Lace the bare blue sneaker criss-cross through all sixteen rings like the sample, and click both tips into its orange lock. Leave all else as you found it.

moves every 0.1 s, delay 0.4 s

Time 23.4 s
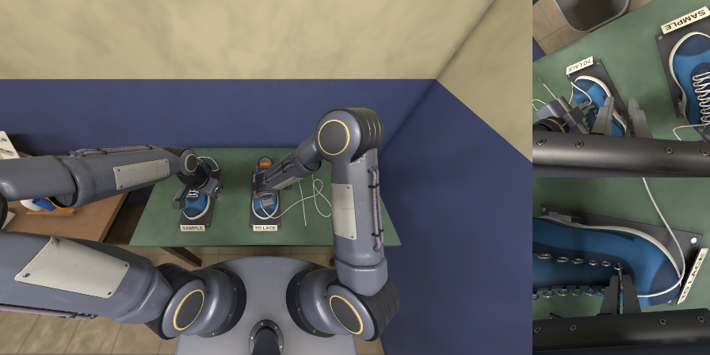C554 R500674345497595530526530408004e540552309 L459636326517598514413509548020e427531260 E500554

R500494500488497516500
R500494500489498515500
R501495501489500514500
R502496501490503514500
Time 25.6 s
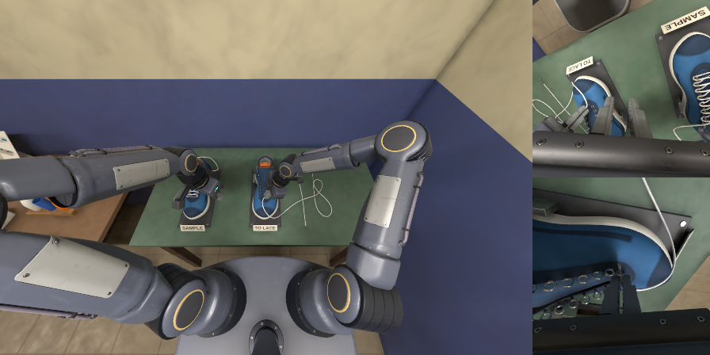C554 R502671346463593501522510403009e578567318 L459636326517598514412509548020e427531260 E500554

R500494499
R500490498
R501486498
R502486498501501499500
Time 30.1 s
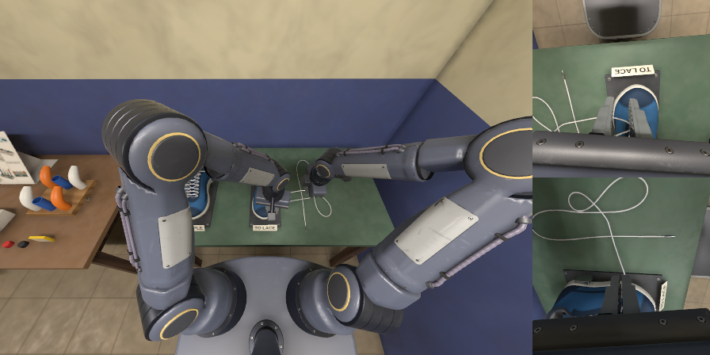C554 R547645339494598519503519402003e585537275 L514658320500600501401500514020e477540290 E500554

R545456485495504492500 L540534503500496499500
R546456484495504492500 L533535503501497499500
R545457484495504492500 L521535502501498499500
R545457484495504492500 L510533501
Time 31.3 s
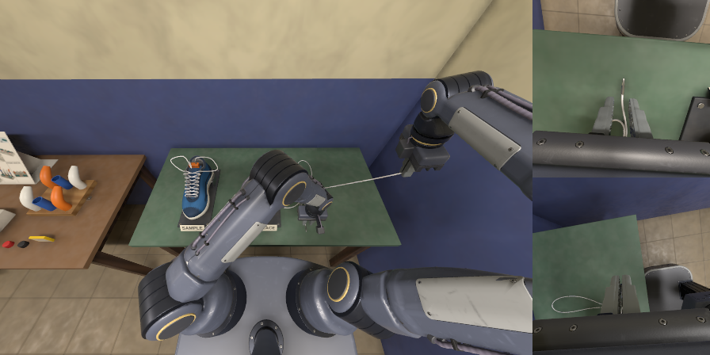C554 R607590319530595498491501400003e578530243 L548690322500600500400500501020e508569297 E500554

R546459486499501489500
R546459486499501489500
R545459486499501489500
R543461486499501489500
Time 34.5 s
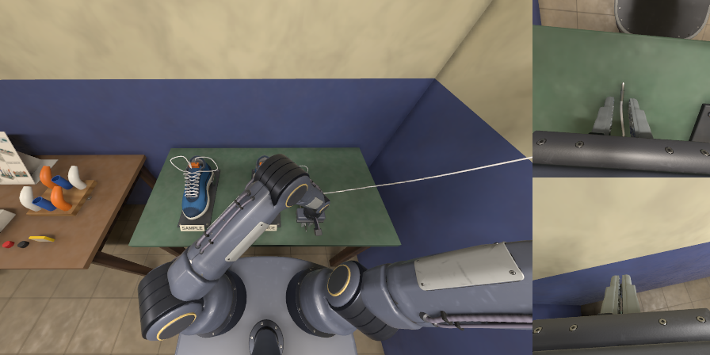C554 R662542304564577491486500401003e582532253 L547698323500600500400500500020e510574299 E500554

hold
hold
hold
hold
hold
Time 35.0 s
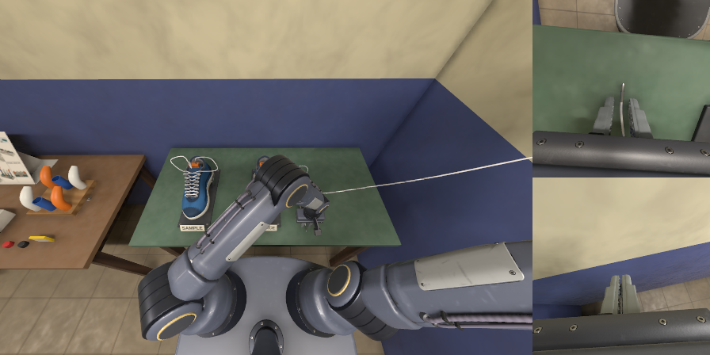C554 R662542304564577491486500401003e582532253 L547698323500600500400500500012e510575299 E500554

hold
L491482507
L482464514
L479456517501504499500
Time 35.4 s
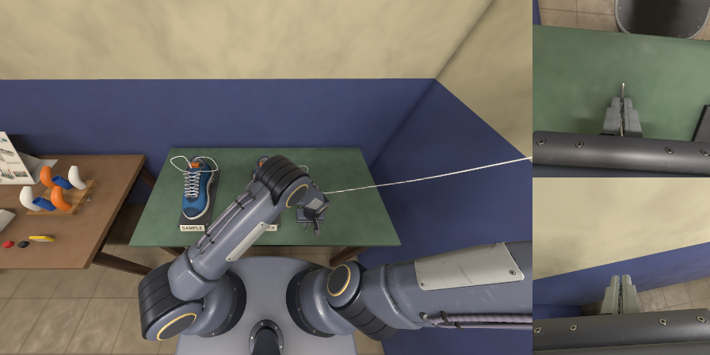C554 R662542304564577491486500401003e582532253 L547698323500600500400500500004e510575299 E500554

L480463514501509500500
L485470511501515500500
L488475508502520499500
L489481505503526498500
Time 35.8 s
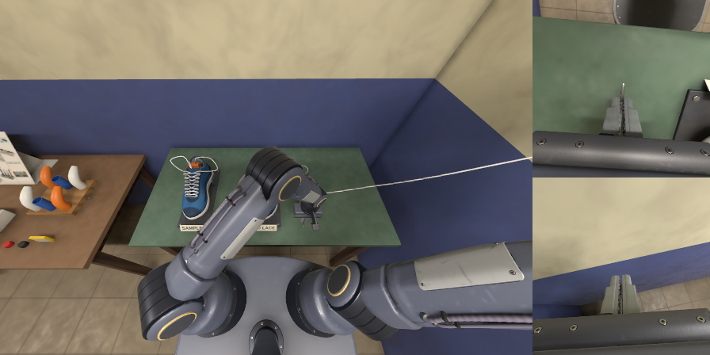C554 R662542304564577491486500401003e582532253 L541685328501600501400501504004e502566300 E500554

L490485502503529498500
L490487500503531499500
L490487499503531499500
L490487499503531498500
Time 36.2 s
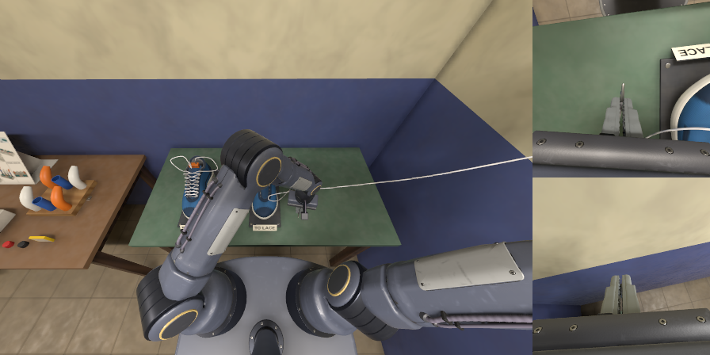C554 R662542304564577491486500401003e582532253 L537676331503600503405502530004e493558301 E500554

L490487498503531498500
L489487497503531498500
L488487497503531498500
L487487497503531498500
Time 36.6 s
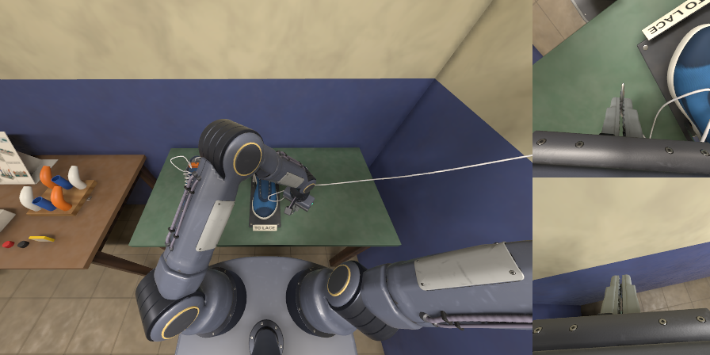C554 R662542304564577491486500401003e582532253 L533671331507600505427501568004e484554303 E500554

L486487496503532498500
L485487495503531498500
L484487496503531498500
L482488497503530498500
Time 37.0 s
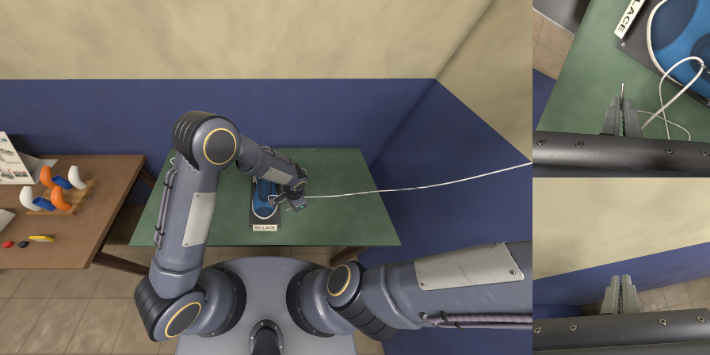C554 R662542304564577491486500401003e582532253 L528665330513599505470499595004e472550305 E500554

L481491500503528498500
L478495506503523497500
L475500513503517496500
L473507520502511496500
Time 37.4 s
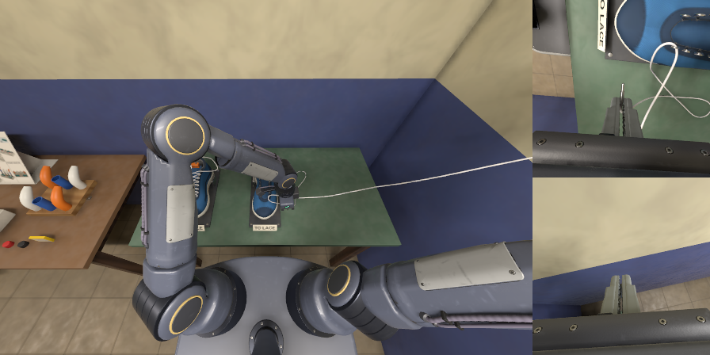C554 R662542303564577491486500401003e582532253 L522661329517599503508495600004e459549307 E500554

L473511525502506495500
L477515523502502496500
L482516518502500497500
L488517510
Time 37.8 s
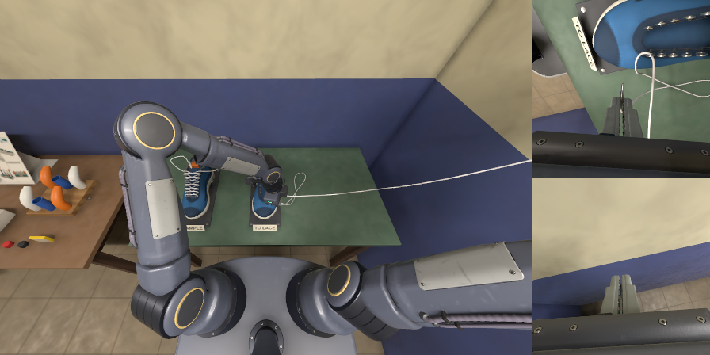C554 R662542304564577491486500401003e583532253 L511662336523597502534490593004e446551310 E500554

L494516505500500499500
L497511501
hold
hold
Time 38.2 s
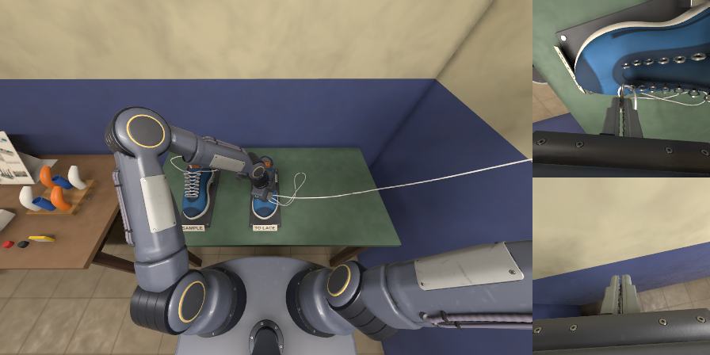C554 R663542303564577491486500401003e583532253 L505667342527596504534487593004e439557314 E500554

hold
hold
hold
L497499500
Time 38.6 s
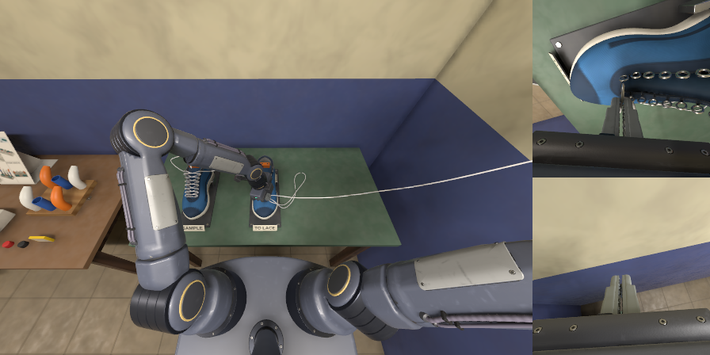C554 R663542303564577491486500401003e583532253 L505670343527596503534487593004e439559316 E500554

L495500501500500499500
L494501502
L494501501500499500500
L494501502501496502500
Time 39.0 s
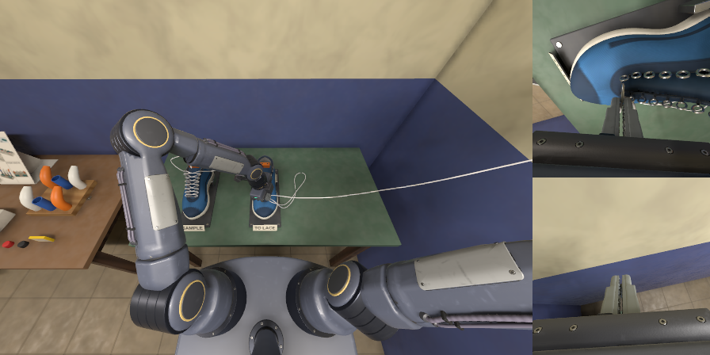C554 R663542303564577491486500401003e582532253 L504670343527596503534487593004e439559315 E500554

L493502503502494505500
L493502503503492507500
L493502503503492507500
L496500501502495504500
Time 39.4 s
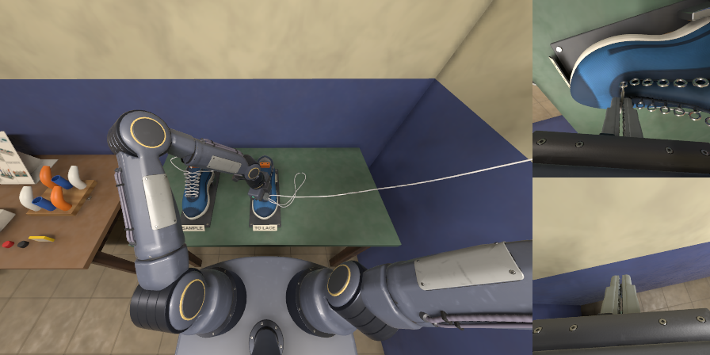C554 R663542303564577491486500401003e583532253 L502671344527596504532487594004e438559315 E500554

hold
hold
L499500499500500500500
hold
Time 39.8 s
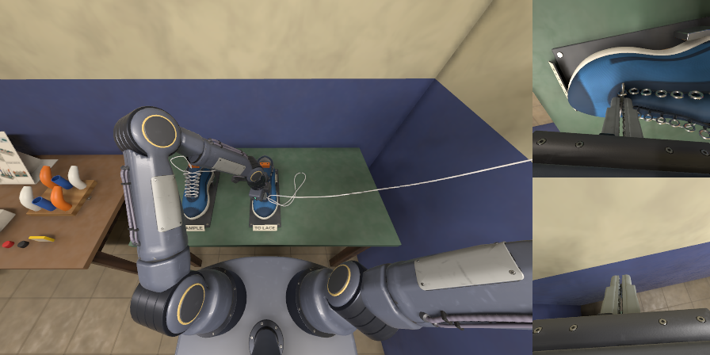C554 R662542303564577491486500401003e582532253 L500672346518598509524486596004e445555314 E500554

hold
L499499499500500500510
L499499499500500500509
hold
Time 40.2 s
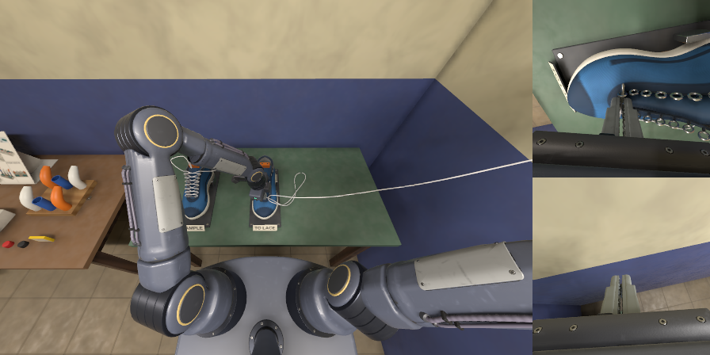C554 R663542303564577491486500401003e583532253 L500672346518598510524486596004e446555313 E500554

hold
hold
L499497499
L499493498
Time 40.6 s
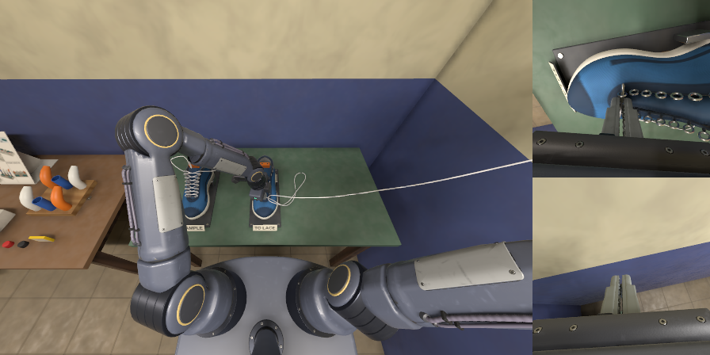C554 R663542303564577491486500401003e583532253 L500672346517598509524486596009e445555313 E500554

L499488497
L499485497
L493489498503497498500
L486498500507491496500
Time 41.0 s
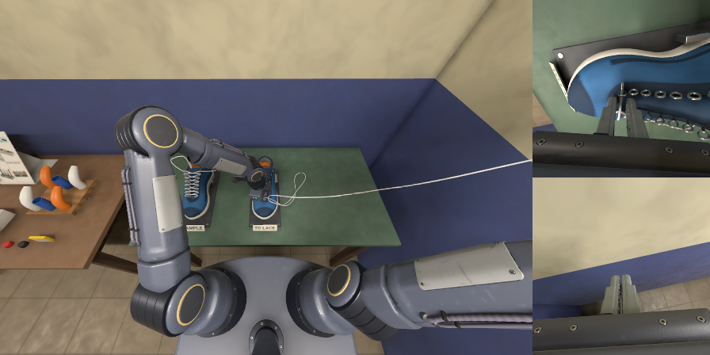C554 R663542303564577491486500401003e583532253 L500670345518598510524486596013e445554313 E500554

L480503501511488494500
L480505500512487494500
L485503499509490495500
L493500499
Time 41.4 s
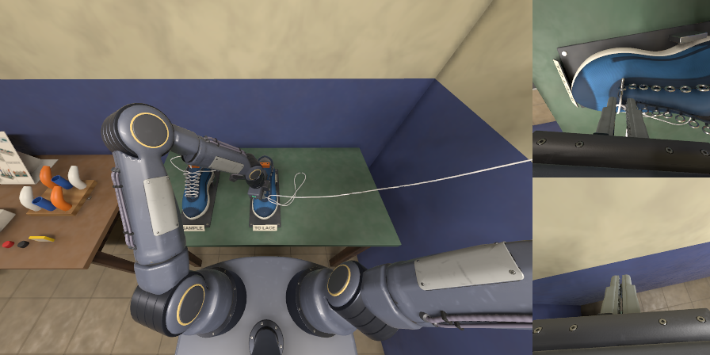C554 R663542303564577491486500401003e583532253 L496668345520596517516479597013e444550308 E500554

L497499500501499499500
hold
hold
L501505502500502500500
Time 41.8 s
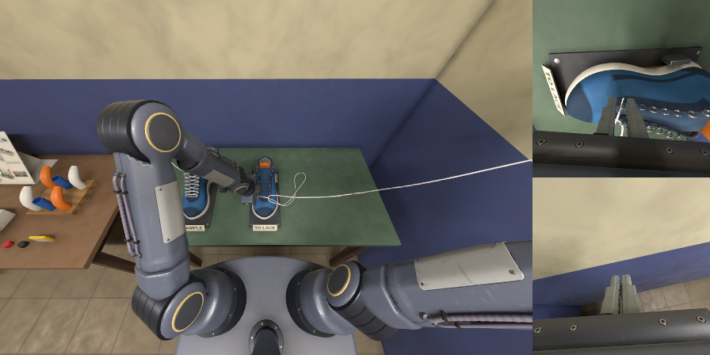C554 R662542304564577491486500401003e582532253 L491669346523593530504469595013e453544303 E500554

L502510504500504500500
L501512504
L501509502
L501505501
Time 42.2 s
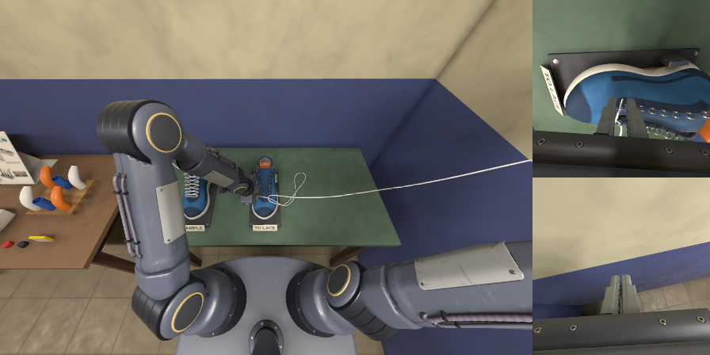C554 R663542304564577491486500401003e583532253 L491669346523593529504469595013e453545303 E500554

L500502500
hold
hold
L499499499500500500487
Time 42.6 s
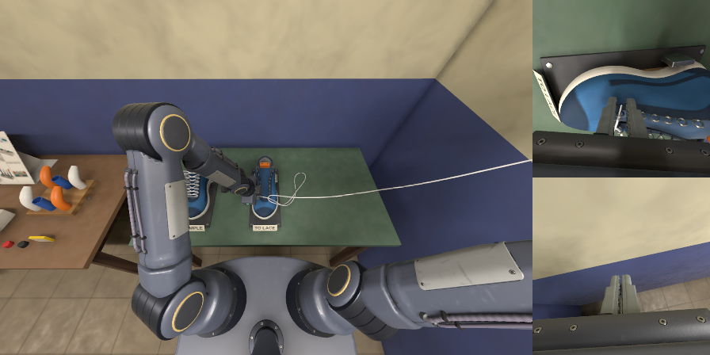C554 R663542303564577491486500401003e582532253 L492673347524593528507469595013e455548307 E500554

hold
hold
hold
hold
hold
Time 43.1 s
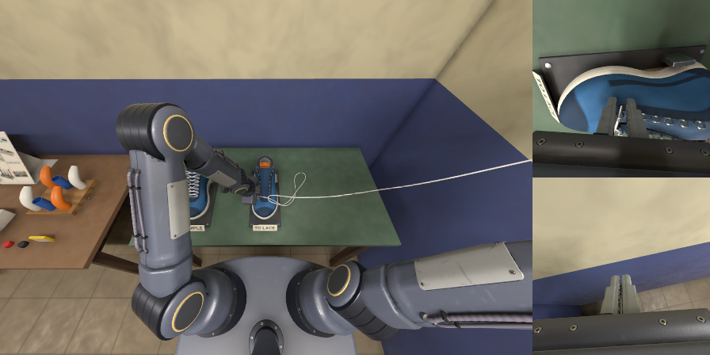C554 R663542303564577491486500401003e583532253 L492674347524593528507469595013e455548307 E500554

hold
hold
L487501500499500501500
L474502501497499502500
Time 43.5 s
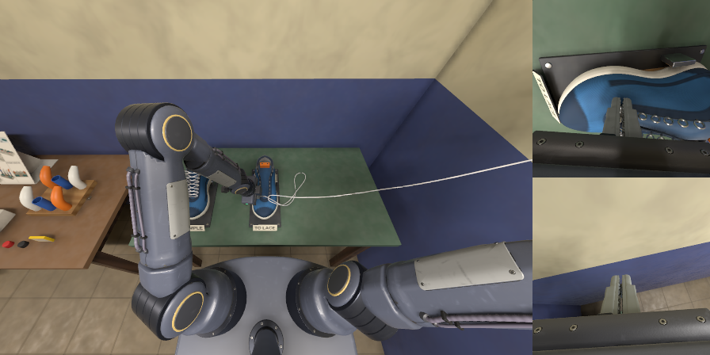C554 R663542303564577491486500401003e583532253 L492673347524593528507469595003e455548307 E500554

L463504500492496505500
L459507497488494509500
L455512495486494511500
L453515495486495510500
L450519495487495509500
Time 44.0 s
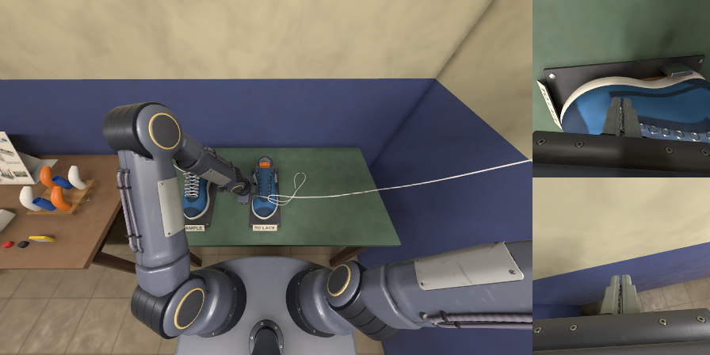C554 R662542304564577491486500401003e582532253 L484675348520595524506474596003e444550309 E500554

L451523495490496507500
L460525496494497505500
L470527497
L490527500
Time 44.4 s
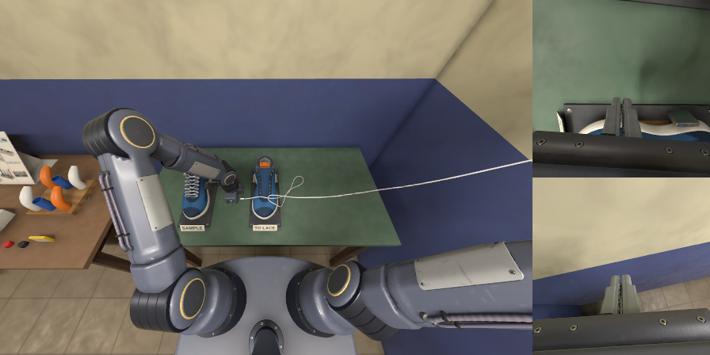C554 R663542303564577491486500401003e583532253 L462682346504600504500496600003e431557312 E500554

L505525499
L509519500
L503510500500500500517
L500504499
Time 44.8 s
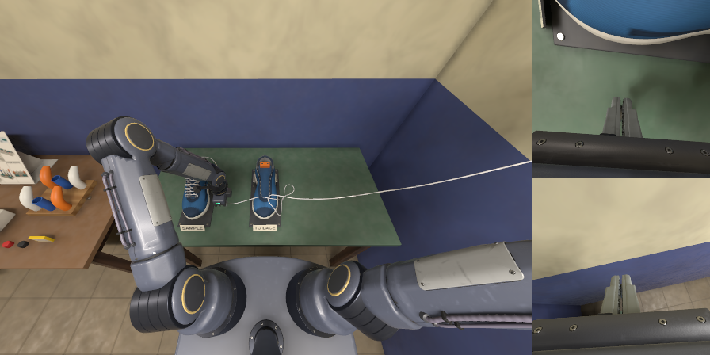C554 R663542303564577491486500401003e583532253 L453692346500600500497500600003e427565317 E500554

hold
L500500499
hold
hold
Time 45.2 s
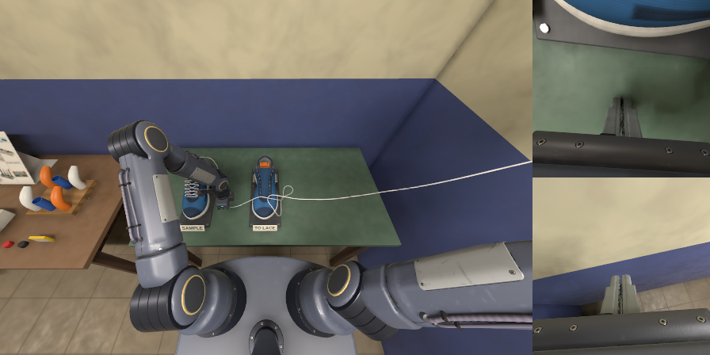C554 R663542303564577491486500401003e583532253 L455697346500600500498500600003e430569320 E500554

L501499499
L507499499
L514499500
L517500500
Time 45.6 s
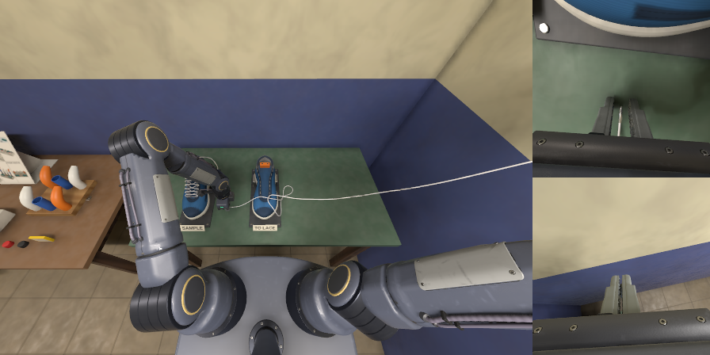C554 R663542303564577491486500401003e583532253 L455698346500600500498500600020e431569320 E500554

L517500500
L510499499
L503499499
hold
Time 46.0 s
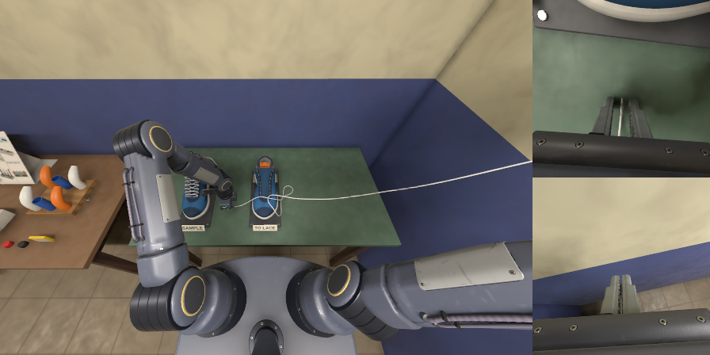C554 R663542303564577491486500401003e583532253 L459698346500600500498500600020e434569321 E500554

hold
hold
hold
L501500500500498500500
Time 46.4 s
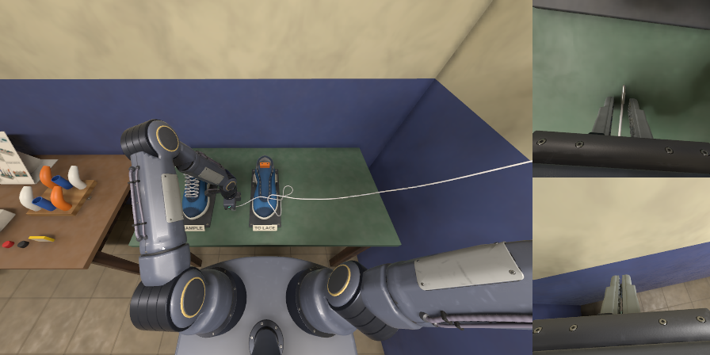C554 R663542303564577491486500401003e583532253 L462698346500600500498500600020e436569322 E500554

L501501501500497500500
L501501501
hold
hold
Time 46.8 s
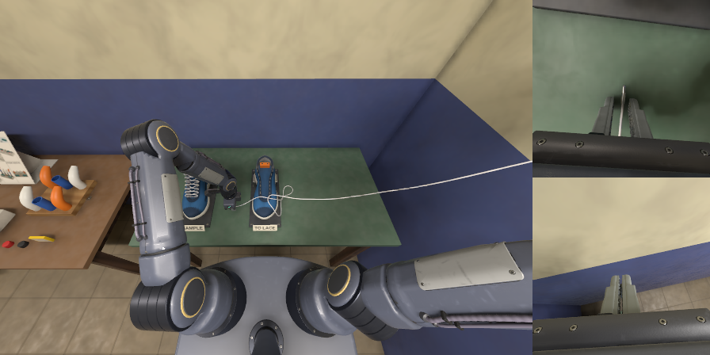C554 R663542303564577491486500401003e583532253 L463698346500600500496500600020e436569322 E500554

L499500499500500500480
hold
hold
hold
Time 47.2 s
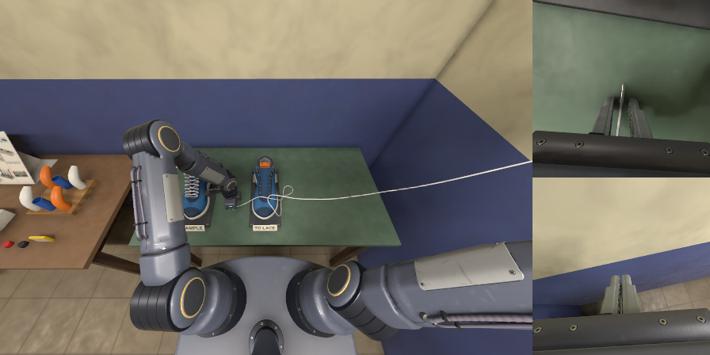C554 R663542303564577491486500401003e583532253 L463698346500600500495500600020e437569322 E500554

hold
hold
hold
hold
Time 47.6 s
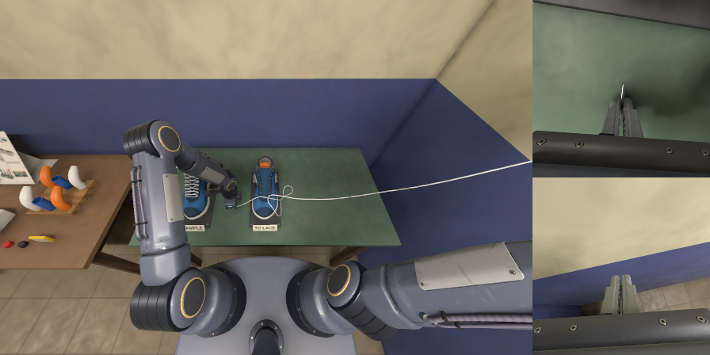C554 R663542303564577491486500401003e583532253 L463698346500600500495500600004e437569322 E500554

L494476497
L487451495
L482438493501500500500
L481440491500500501500
L478442490499499502500
L476444490499499503500
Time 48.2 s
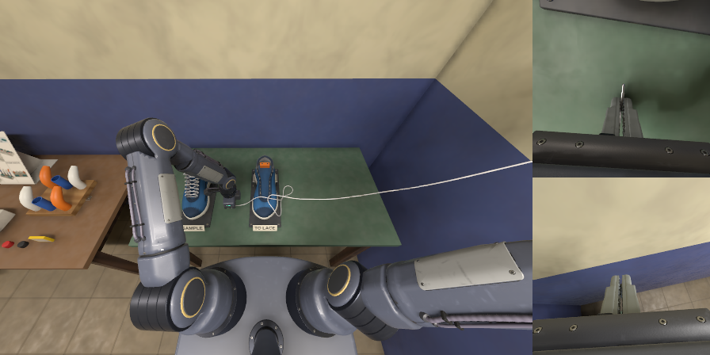C554 R663542303564577491486500401003e583532252 L460689345500600500495500600004e433562316 E500554

L473446488500500503500
L471446487500500504500
L469449485499499505500
L467449484499499505500
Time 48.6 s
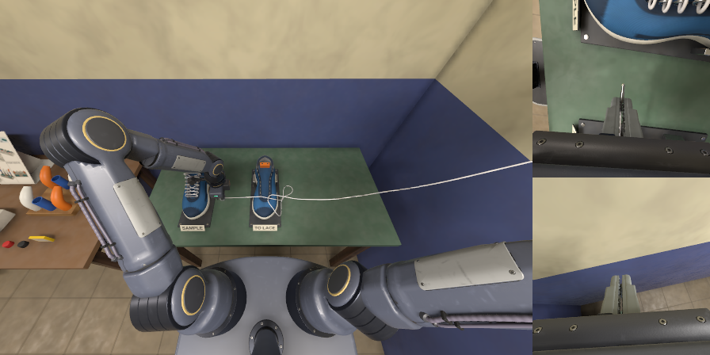C554 R663542303564577491486500401003e583532253 L450662341497600500494500600004e424547299 E500554

L466450484499499505500
L465450484499499505500
L465449484499499506500
L465450483499500506500
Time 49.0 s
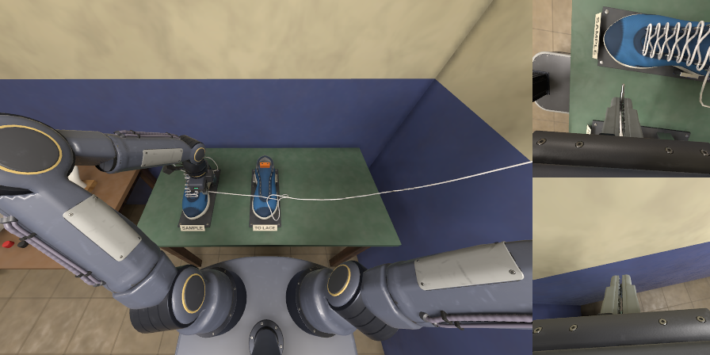C554 R663542304564577491486500401003e583532253 L439643336491600500494500600004e421537278 E500554

L465450484499500506500
L464451484500499506500
L463452484500499507500
L461454484499499507500
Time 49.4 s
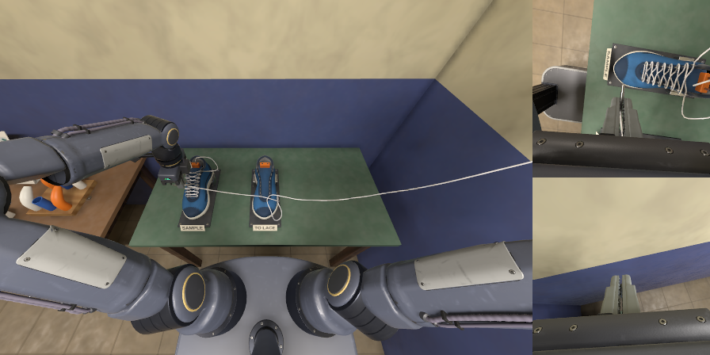C554 R663542304564577491486500401003e583532253 L423619329483599499493500600004e421532260 E500554

L459455484499499508500
L457456485499499508500
L456458486499499509500
L455460486499498510500
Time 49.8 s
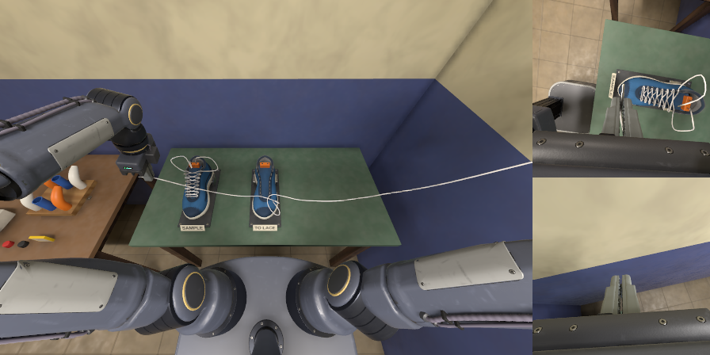C554 R663542304564577491486500401003e583532253 L410602324475597498492500600004e423531248 E500554

L452460486499498511500
L452461486499499511500
L451461486498499511500
L452462486498499511500
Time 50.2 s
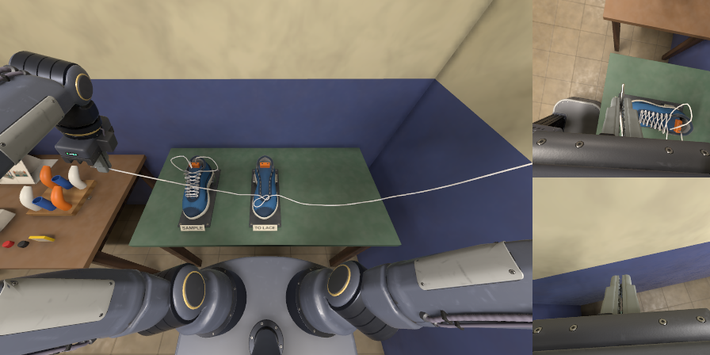C554 R663542304564577491486500401003e583532253 L389582317462592496490500599004e424531243 E500554

L451462486499499511500
L453463486499499510500
L454464487499499510500
L457466488499499509500
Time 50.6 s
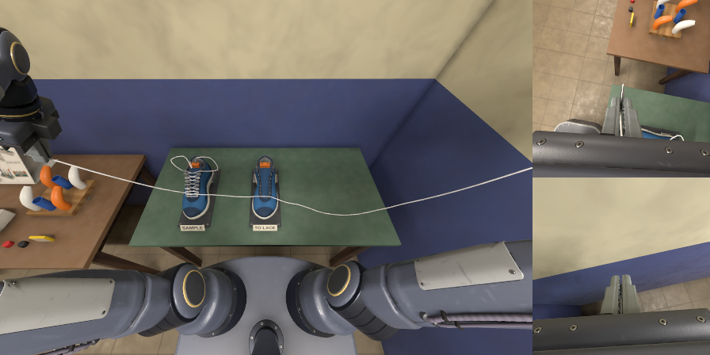C554 R663542304564577491486500401003e583532253 L369566312449586493488501599004e425531243 E500554

L463470490500499507500
L470475491500499504500
L482485494500500502500
L494495497
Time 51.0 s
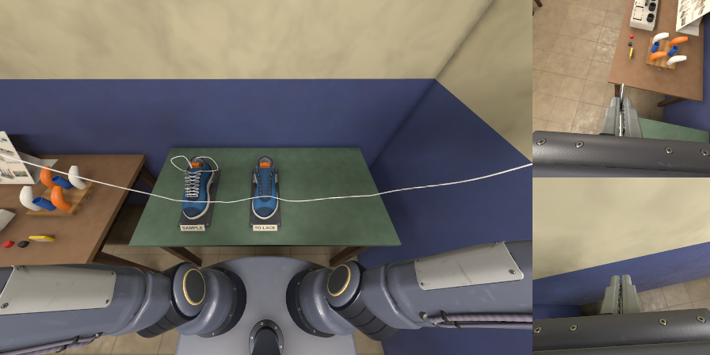C554 R663542304564577491486500401003e583532253 L351552307439578491487500599004e424531247 E500554

hold
hold
hold
hold
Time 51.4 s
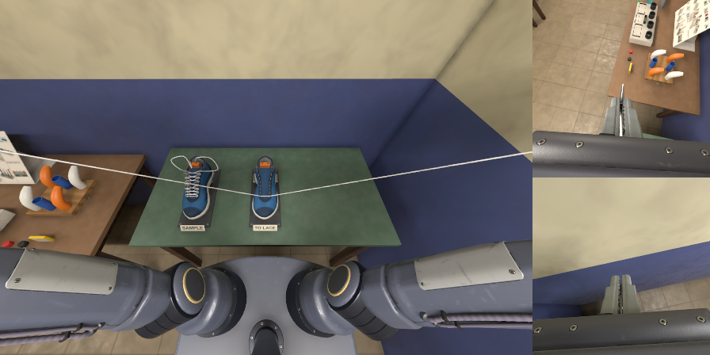C554 R662542304563577491486500401003e583532253 L345547305437577491487500599004e422531251 E500554

hold
R494525505502505504500 L521506506504493498500
R488551513504509509500 L543514514507486495500
R485565519504511512500 L555517519508483493500
R484566520505511513500 L557518520509483492500
R483566520505511513500 L556519519509483491500
R483565518505511513500 L556519518509483491500
